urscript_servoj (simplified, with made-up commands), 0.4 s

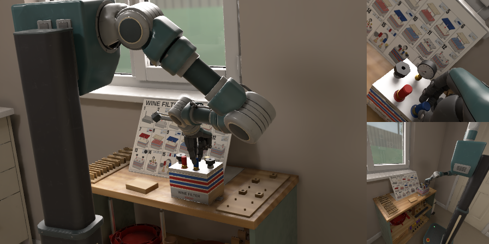R joints 6 50 -49 121 1 -64 64, 403 -149 150, 3 1 -100, 100 0 3, 9, tips 14 33 125, 24 57 125, 6 58 125, -10 42 60, -22 41 54. Torso joints 877. Base. Camera -971 -699 701, 89 38 -27, 37 -93 -7
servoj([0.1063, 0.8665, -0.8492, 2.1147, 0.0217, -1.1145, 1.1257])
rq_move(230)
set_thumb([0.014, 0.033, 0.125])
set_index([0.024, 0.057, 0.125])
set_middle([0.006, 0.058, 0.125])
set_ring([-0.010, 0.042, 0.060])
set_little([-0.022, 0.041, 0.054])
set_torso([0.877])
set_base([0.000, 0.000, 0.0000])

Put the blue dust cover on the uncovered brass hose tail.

servoj([0.1060, 0.8652, -0.8489, 2.1153, 0.0204, -1.1156, 1.1258])
rq_move(229)
set_index([0.024, 0.059, 0.126])
set_middle([0.006, 0.060, 0.125])
set_little([-0.021, 0.041, 0.054])
set_base([0.000, 0.000, -0.0002])
